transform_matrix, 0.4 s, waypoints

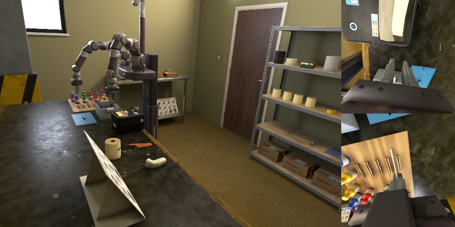R 538 -151 1041, 1 -1 -100, 100 -2 1, 2. L 358 396 1081, 0 0 -100, 100 -1 0, 22. Base. Camera 833 2115 1622, -48 -81 -33, -87 49 5
right matrix: 0.019 1.000 0.012 0.538 1.000 -0.019 -0.007 -0.151 -0.007 0.012 -1.000 1.041; gripper: 0.002
left matrix: 0.013 1.000 -0.003 0.358 1.000 -0.013 0.002 0.396 0.002 -0.003 -1.000 1.081; gripper: 0.022
base: 0.000 0.000 0.000

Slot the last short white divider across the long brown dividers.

right matrix: 0.481 0.876 0.036 0.477 0.876 -0.481 0.014 -0.085 0.030 0.025 -0.999 1.050; gripper: 0.000
left matrix: 0.013 1.000 -0.003 0.358 1.000 -0.013 0.003 0.396 0.003 -0.003 -1.000 1.081
